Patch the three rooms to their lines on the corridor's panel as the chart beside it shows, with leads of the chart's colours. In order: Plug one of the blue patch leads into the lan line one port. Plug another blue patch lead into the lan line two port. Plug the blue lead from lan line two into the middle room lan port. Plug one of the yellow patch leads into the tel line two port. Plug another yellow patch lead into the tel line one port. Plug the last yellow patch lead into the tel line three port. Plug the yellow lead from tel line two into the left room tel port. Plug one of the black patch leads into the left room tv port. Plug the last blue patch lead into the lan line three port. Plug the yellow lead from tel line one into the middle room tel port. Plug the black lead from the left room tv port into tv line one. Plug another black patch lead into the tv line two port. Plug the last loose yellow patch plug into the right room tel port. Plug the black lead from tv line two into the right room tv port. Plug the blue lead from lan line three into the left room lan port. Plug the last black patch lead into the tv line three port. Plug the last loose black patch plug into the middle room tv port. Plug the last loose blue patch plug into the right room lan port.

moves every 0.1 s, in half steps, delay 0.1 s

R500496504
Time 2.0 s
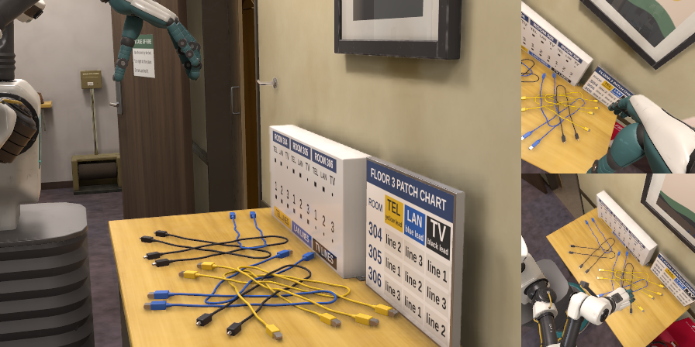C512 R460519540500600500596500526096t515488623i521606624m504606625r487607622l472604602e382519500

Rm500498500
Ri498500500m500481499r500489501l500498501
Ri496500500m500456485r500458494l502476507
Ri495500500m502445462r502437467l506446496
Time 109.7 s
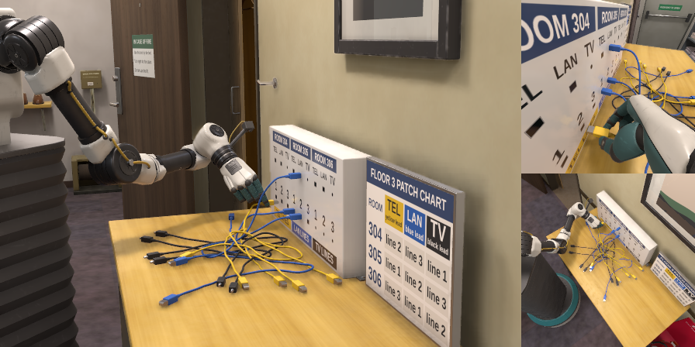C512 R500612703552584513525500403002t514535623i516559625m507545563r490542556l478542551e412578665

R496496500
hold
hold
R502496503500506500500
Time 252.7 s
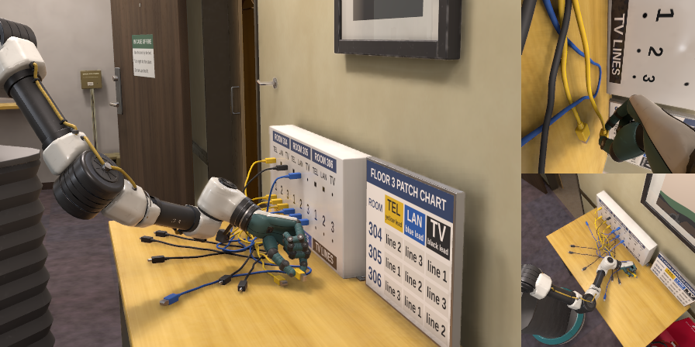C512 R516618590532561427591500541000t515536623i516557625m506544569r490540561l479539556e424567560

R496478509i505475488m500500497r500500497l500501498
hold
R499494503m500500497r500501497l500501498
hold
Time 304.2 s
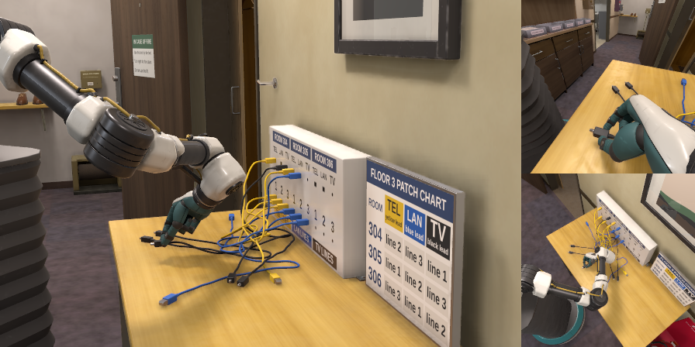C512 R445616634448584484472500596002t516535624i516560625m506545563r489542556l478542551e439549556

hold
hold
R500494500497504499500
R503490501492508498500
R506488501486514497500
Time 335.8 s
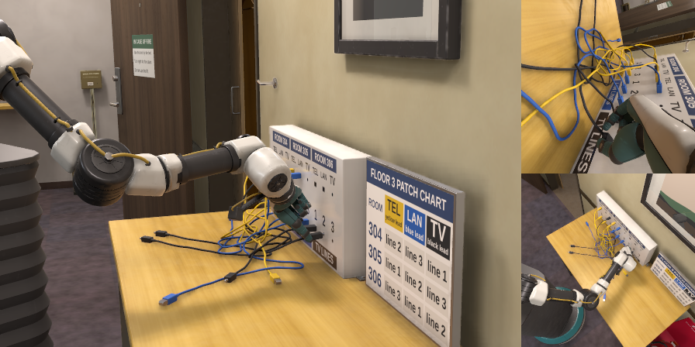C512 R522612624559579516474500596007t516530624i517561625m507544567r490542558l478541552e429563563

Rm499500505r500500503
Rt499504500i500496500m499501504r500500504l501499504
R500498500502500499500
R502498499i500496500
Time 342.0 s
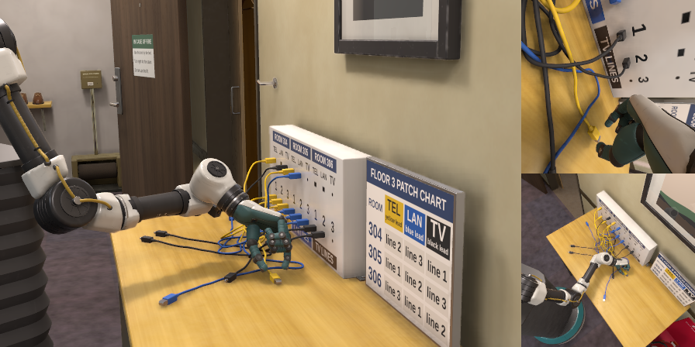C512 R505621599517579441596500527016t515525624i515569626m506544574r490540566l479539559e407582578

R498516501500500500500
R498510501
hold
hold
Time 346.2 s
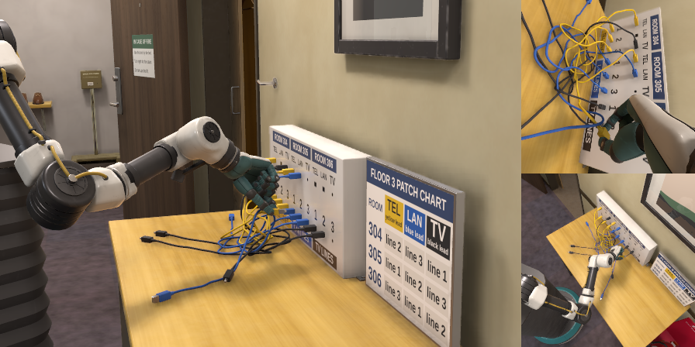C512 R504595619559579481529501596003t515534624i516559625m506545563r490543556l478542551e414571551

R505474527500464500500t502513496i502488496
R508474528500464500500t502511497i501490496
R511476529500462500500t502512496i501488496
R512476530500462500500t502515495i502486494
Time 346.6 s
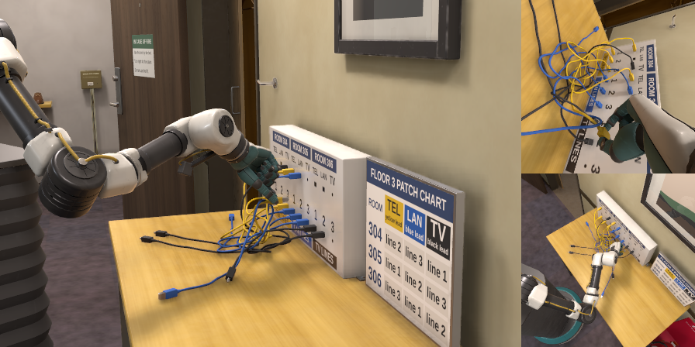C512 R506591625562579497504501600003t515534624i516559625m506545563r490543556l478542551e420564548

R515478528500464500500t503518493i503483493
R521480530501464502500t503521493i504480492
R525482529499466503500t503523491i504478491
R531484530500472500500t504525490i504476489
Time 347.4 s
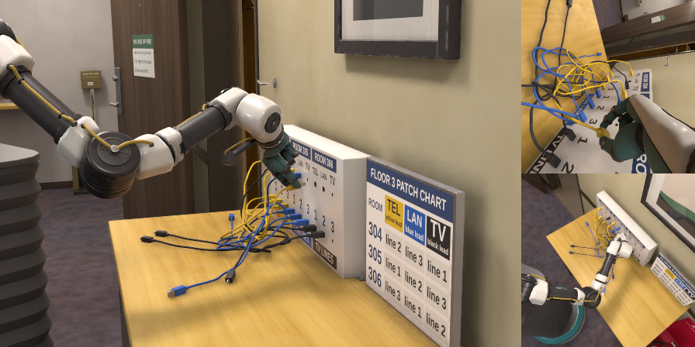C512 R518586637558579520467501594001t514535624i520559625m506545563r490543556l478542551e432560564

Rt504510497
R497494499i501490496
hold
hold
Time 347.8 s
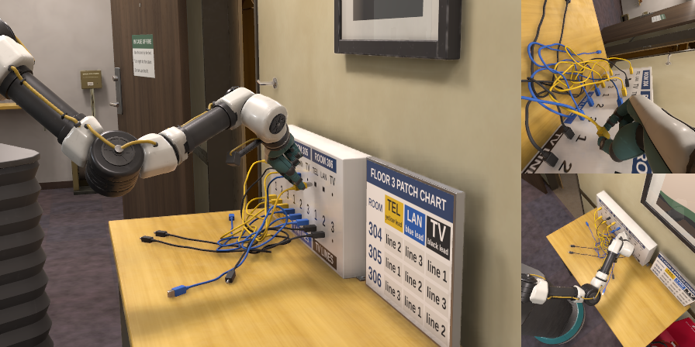C512 R519586638558579520467501594003t516534624i516559625m506545563r490543556l478542550e434560568

hold
hold
R497496499
hold
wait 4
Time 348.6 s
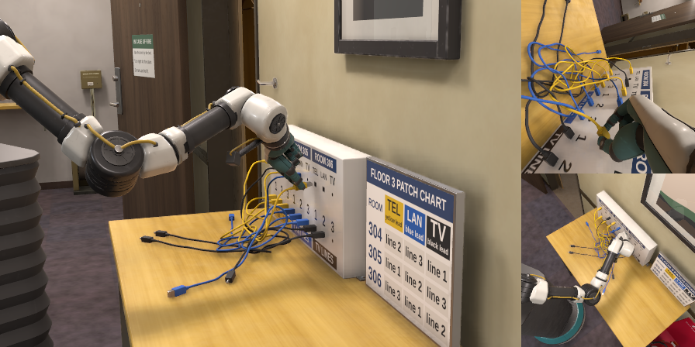C512 R519586637558579520467501594003t516534624i516559625m506545563r490543556l478542550e434560568

hold
hold
hold
Rt500511497
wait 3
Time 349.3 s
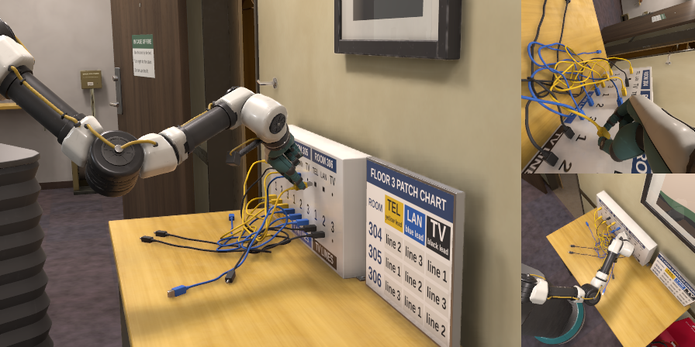C512 R519586637558579520467501594003t515534624i516559625m506545563r490543556l478542550e434560568

hold
R502494503497506514500
R508494505494514525500
R509494506495512519500t502513495i502488496l500500501
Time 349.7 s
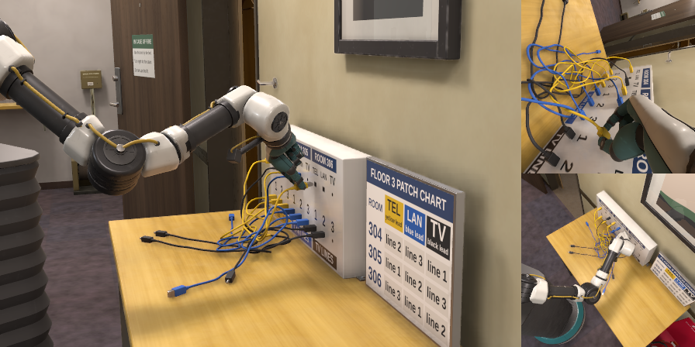C512 R520586637554582517470500595003t515534624i516559625m506545563r490543556l478542550e434560569

R506496506t502511496i502490497
R504496502
R503494501500500500500
R506494501i501489496
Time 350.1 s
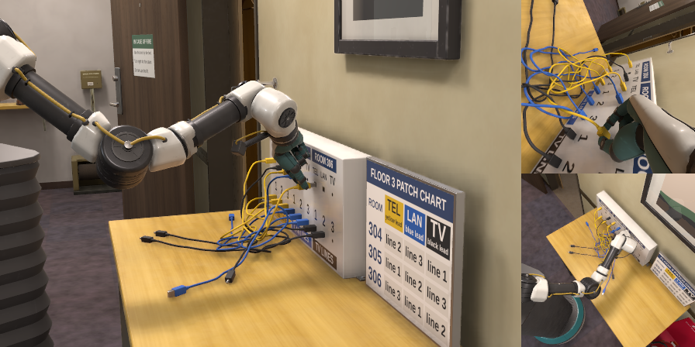C512 R522586638550586514473500596002t516535624i517560625m506545563r490543556l478542551e437559576

R507494503500498500500
R508496502500496500500
R510494501500496500500t501513495i502486495
R510494501t500516494i502484494
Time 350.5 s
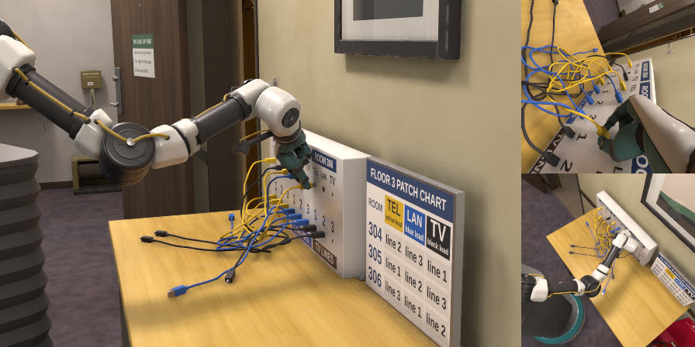C512 R523586639549586515471500596003t517534624i516559625m506545563r490543556l478542551e438558578

R506496501499498498500t501519493i503481493
Rt501521492i503479491
Rt501523490i504476489l501500500
Rt501525490i505475489
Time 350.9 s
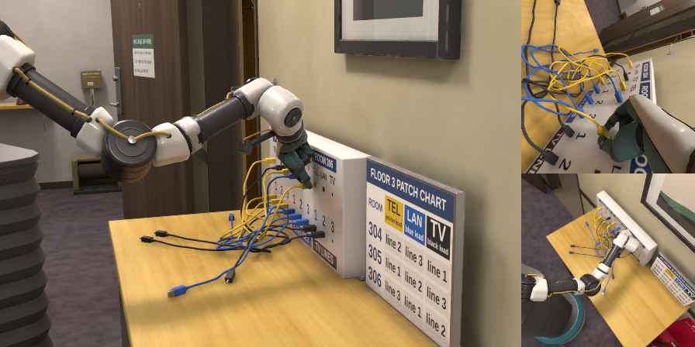C512 R524586639549586515470500595002t517535623i516559625m506545563r490543556l478542551e438557579

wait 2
R503496501500500500500t500513495i502487495
R498496501t500499500i501500500
R498498501501500494500t500498500i500502500
R496500500502502492500t500498500
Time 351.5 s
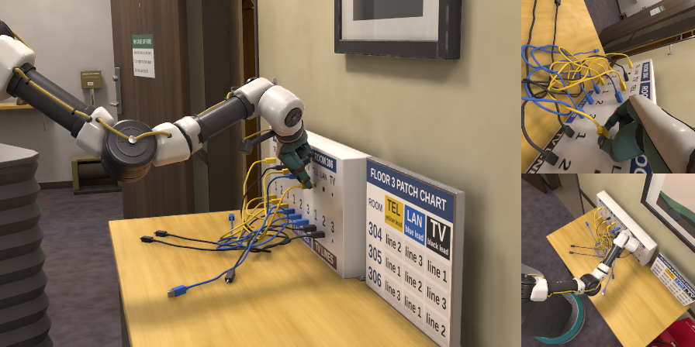C512 R524586639549586515470500595003t517534624i516560625m506545563r490543556l478542551e438557579

R486502497503504486500
R476502496505506485500
R471500495504504488500
R471498495504502491500
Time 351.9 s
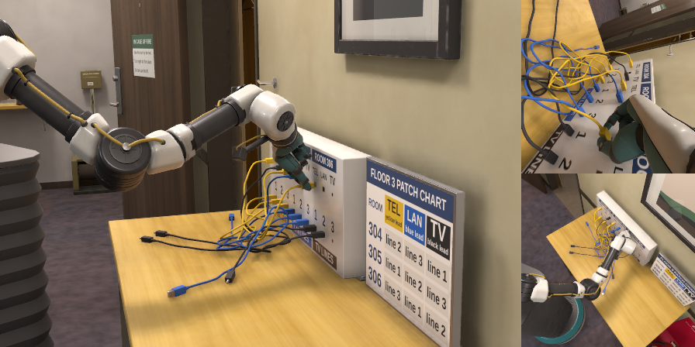C512 R522587638556581516472501596006t517532624i516562625m506545563r490543556l478542551e435560573

R481498495
R490498499m500500501r500499501l500500501
Rt499499500i500501500m500499505r500498503l500499503
Rt499498500m500499504r500497504
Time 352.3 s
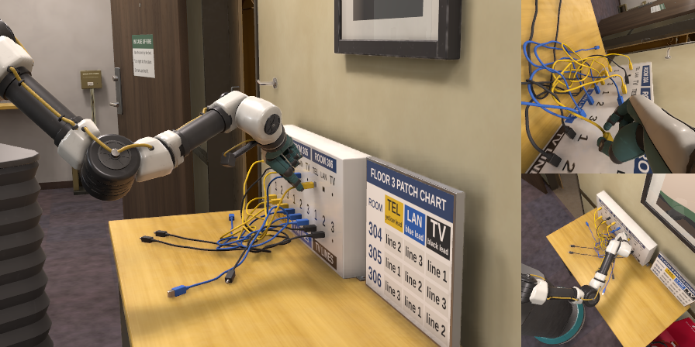C512 R519587637559579516473500596006t517532624i516562625m506545563r490543557l478542551e432562567

Ri499502501m500499507r500498506l501498505
R498496501t499503501i500497501m500500508r500499507l501498506
R500496504t499503501i500496500
R502496503t499503501i501493500
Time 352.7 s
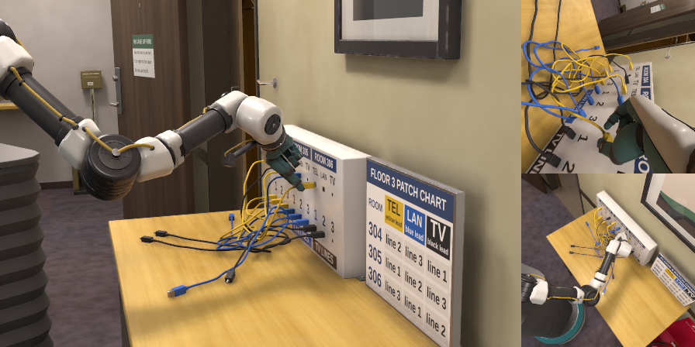C512 R519587638559579516473500596007t516531624i515563626m506543571r490540563l479539557e432562567

Rt500505500i501494500
R499496503t499501500i500497500
Rt501515495i502487494m500500499r500500499l500500499
R503496501t502527488i504474487m500500497r500500497l500500498
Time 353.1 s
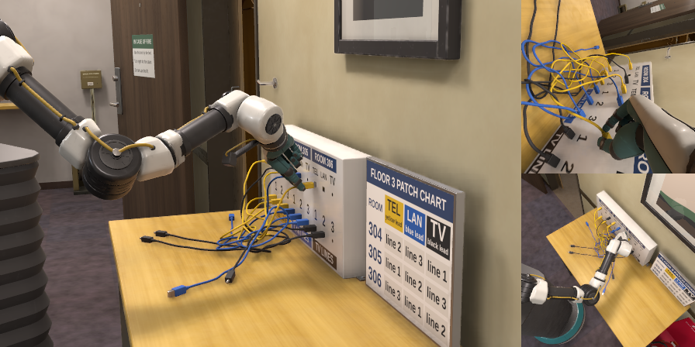C512 R519587638559579516473500596003t516533625i516558626m506544574r490540566l479539559e432562569

R504494500t504537481i507467481l501500497
R510492501m500500497r500500497
R514492503t502532483m500500497r500500497l501501497
R519492505m500500497r500500497
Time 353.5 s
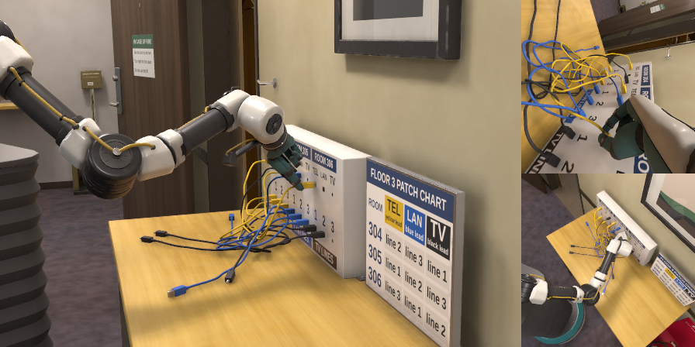C512 R519587638559579516473500596000t517539623i517554624m506544571r490540563l479539557e433562569

R524494504i506469482m500500497r500500497l500500498
R521496503m500500497r500500497l500500498
R523494502
Rt502532483m500500497r500501498l500501498
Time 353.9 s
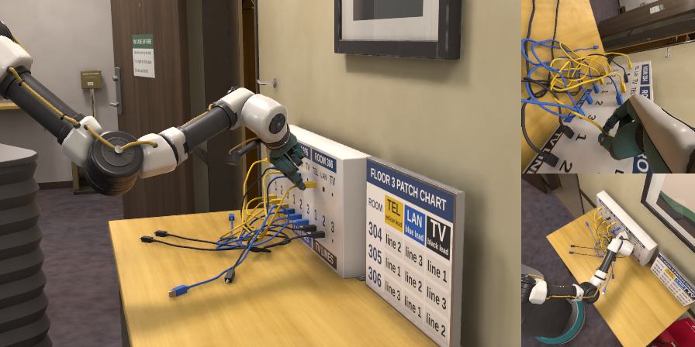C512 R521587638558580517473500596000t518539623i517554624m507544567r490540559l479539554e434561571

hold
hold
R511496503501502497500t501529486i504473485
R501496502500500500500t499513494i501488494m500500502r499500503l500500502
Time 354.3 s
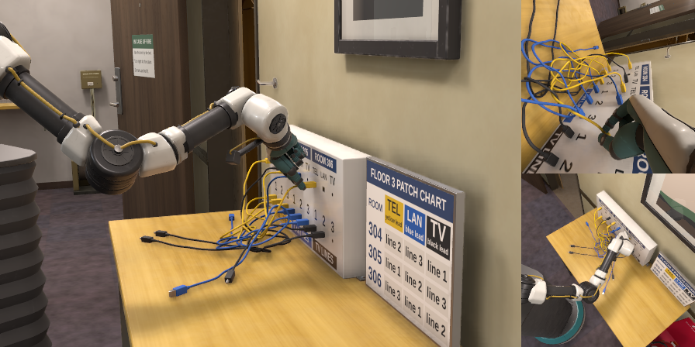C512 R521587638558580517472500596000t518539623i518554624m507544564r491541557l479540552e434561572

R499496503t498494500i499507500m500499505r500499504l500499505
R497492502t498487501i498514501m500499509r500499508
R494478501t498485502i498516502
R487462498t498488501i498513501r500501503l500500502
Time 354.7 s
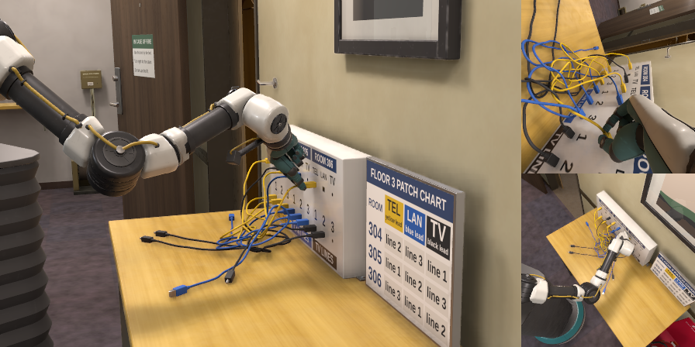C512 R521587638557580517472500596002t517534623i516559624m507543570r490540562l479539556e434561570

R475444494499506498500t499496500i499504500m500501502r500501501l500500502
R467434488500512500500t500501500i500499500
R459440483500520500500l500500502
R456454478500530500500
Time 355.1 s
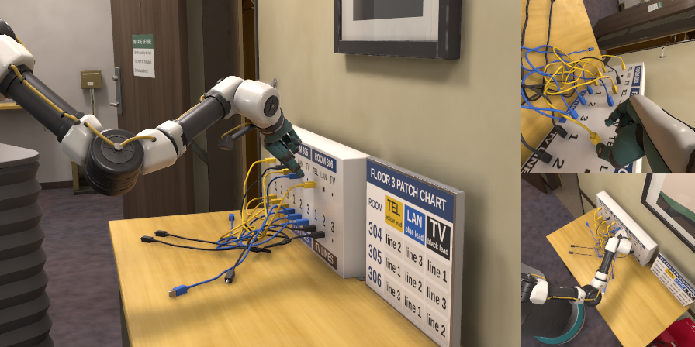C512 R516576636559580513478500597017t515524624i515570625m507544574r490540566l478539558e433558562

R456476478500534500500
R461494479500534500500
R467508481500534500500
R471516483499534498500
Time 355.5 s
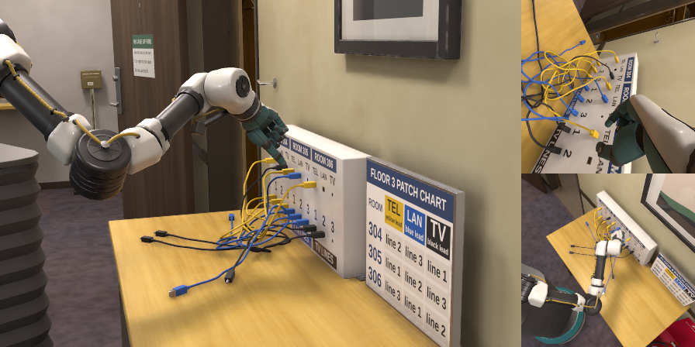C512 R509572631560580501498500600016t515525625i515569625m507544574r490541566l478539560e430559555

R474520485499532498500
R479520489500530500500
R486514492500526500500
R491510496500520500500
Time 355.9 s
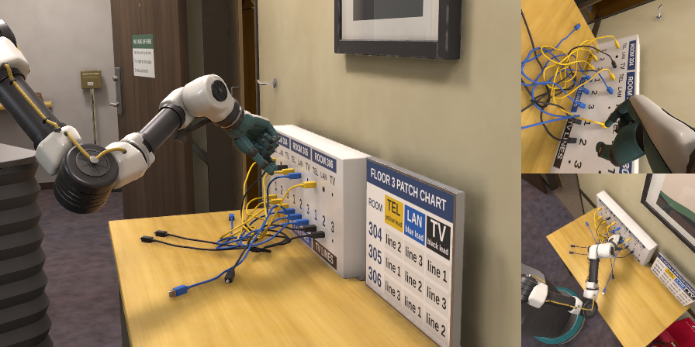C512 R504576627559580488520500598016t515525625i515569625m507544574r490541566l478539560e423565555

hold
hold
hold
hold
hold
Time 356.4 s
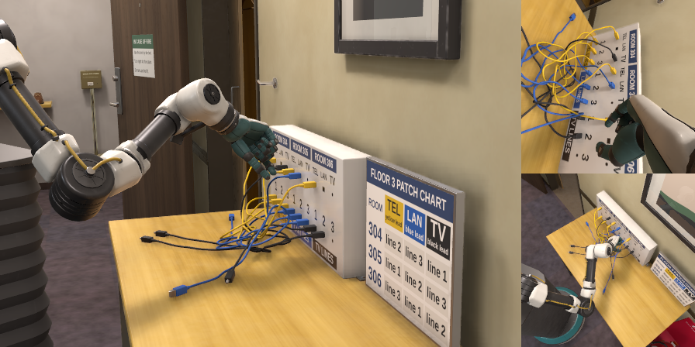C512 R503578627558580483529500596016t515525625i515569625m507544574r490541566l478539560e421569558

R499498503
hold
hold
R497498502
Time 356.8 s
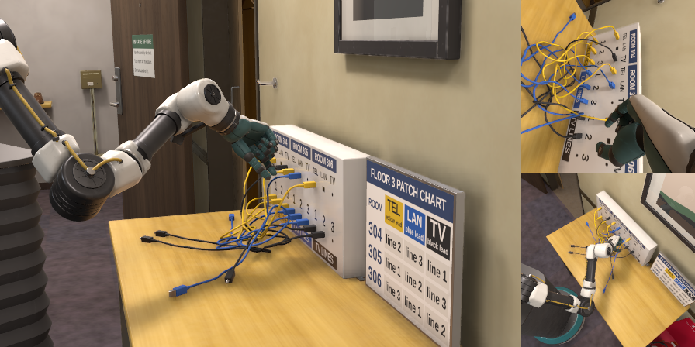C512 R503578627558580483529500596016t515525625i515569625m507544574r490541566l478539560e421569558

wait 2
B496502500
B486509499
B475516498
B469519498
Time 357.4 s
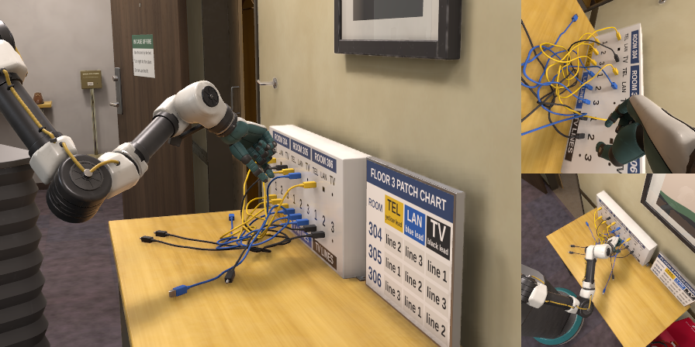C512 R501579626557580482529500596016t515525625i515569625m507544574r490541566l478539560e418569558

B471517499
B483510499
hold
hold
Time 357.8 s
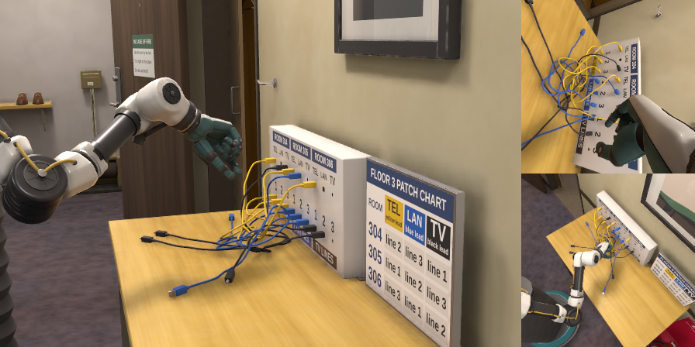C512 R484576621559579483529499596016t515525625i515569625m507544574r490541566l478539560e405569554

hold
hold
hold
hold
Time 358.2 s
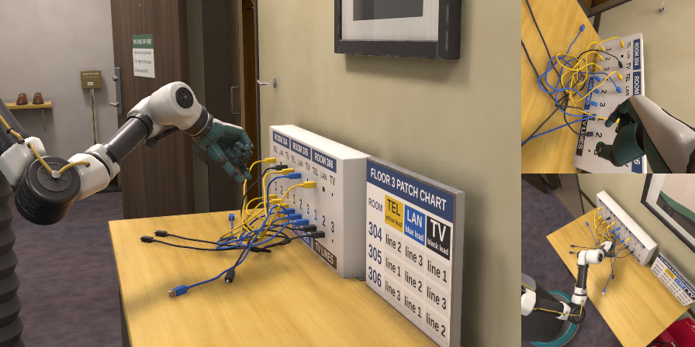C512 R490579622557580482530500596016t515525625i515569625m507544574r490541566l478539560e405569554

hold
hold
hold
hold
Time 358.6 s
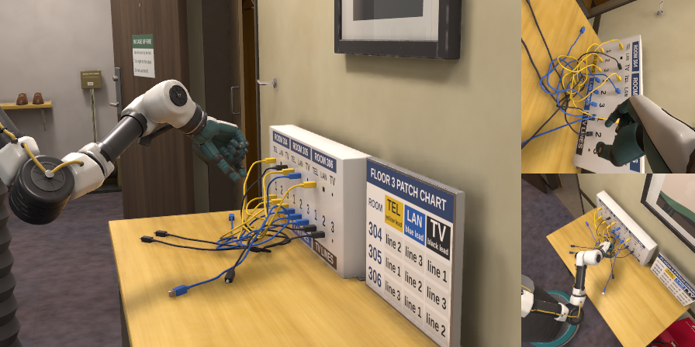C512 R488578622558580482529500596016t515525625i515569625m507544574r490541566l478539560e405569554

hold
R494500499500506500500
R495502496500512500500
R494506494500518500500
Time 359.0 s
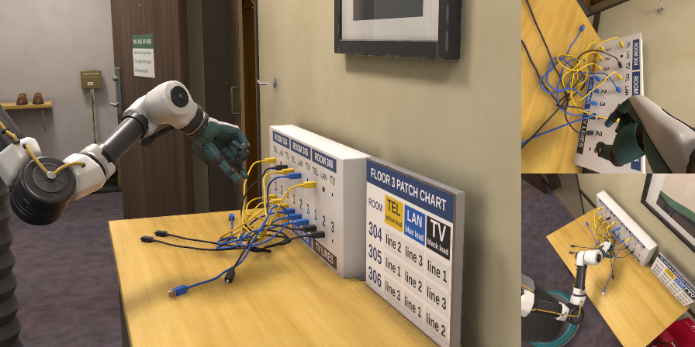C512 R488578622557580481532500595016t515525625i515569625m507544574r490541566l478539560e405570555

R499510494499524498500
R497514492499532498500
R497514492500536500500
R498514489500538500500
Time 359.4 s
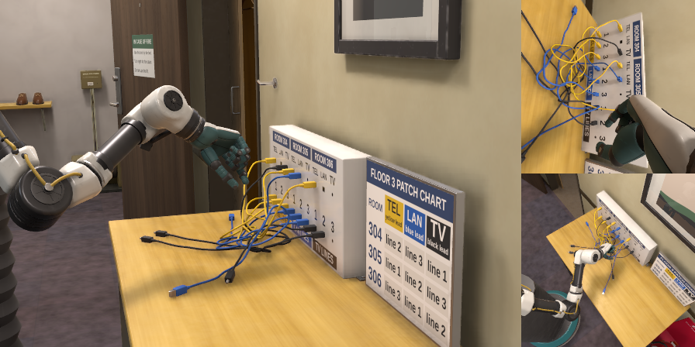C512 R487581619553580470549500587016t515525625i515569625m507544574r490541566l478539560e401575561

R497516488499538498500
R496518486499538498500
R497518488499536498500
R497518488500536500500
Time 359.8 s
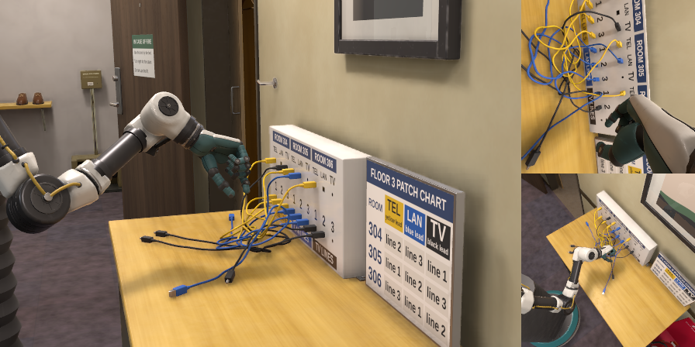C512 R487585616543580458570500571016t515525625i515569625m507544574r490541566l478539560e396580572

R497518488500538500500
R497518488499538498500
R497518488497536499500
R496518486497536499500
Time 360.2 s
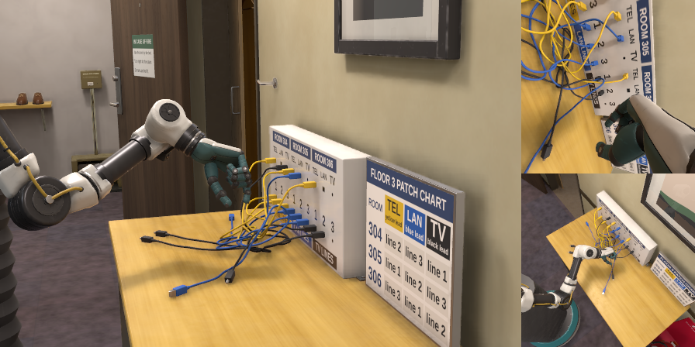C512 R486590613531580448586500550016t515525625i515569625m507544574r490541566l478539560e394581580

R498520485500538500500
R498520485500538500500
R499522484500538500500
R498522485499538498500
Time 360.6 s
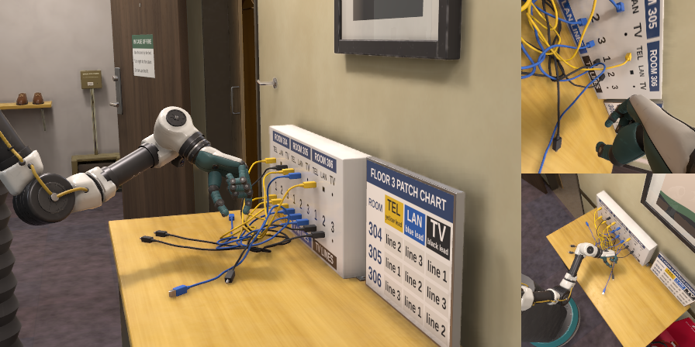C512 R486595609515579441597500525016t515525625i515569625m507544574r490541566l478539560e394581587

R498522485499536498500
R498524485500536500500
R498524482500538500500
R499526484500538500500
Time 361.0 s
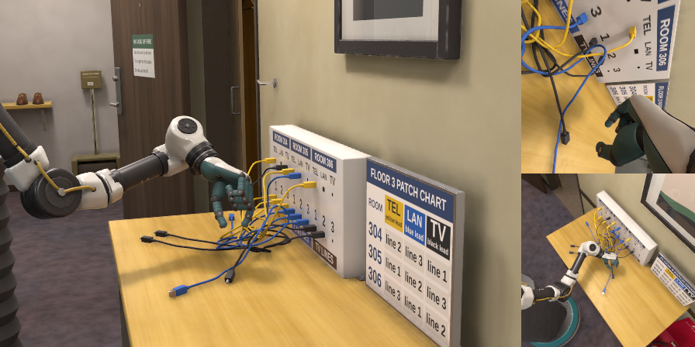C512 R485600606500579439600500500016t515525625i515569625m507544574r490541566l478539560e396579592

R498528485498536501500
R497530483498536501500
R497532483499536498500
R498532485499530498500
